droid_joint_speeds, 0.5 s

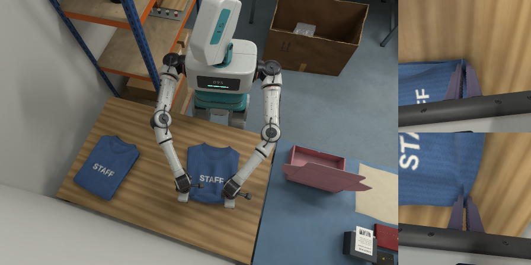R joints 86 4 -122 40 -69 62 123, 629 -112 33, 9 0 -100, 100 0 9, 7. L joints 78 8 -96 42 -95 71 -54, 627 115 34, 9 0 -100, 100 0 9, 8. Torso joints 388. Base. Camera 835 65 1397, -40 -11 -91, -14 99 -6

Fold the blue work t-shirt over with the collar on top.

[-0.02, -0.01, 0.00, -0.04, -0.01, -0.02, -0.01, 0.94, -0.01, -0.03, -0.01, -0.06, -0.01, -0.02, -0.02, 0.94, 0.000, 0.000, 0.000, 0.000]
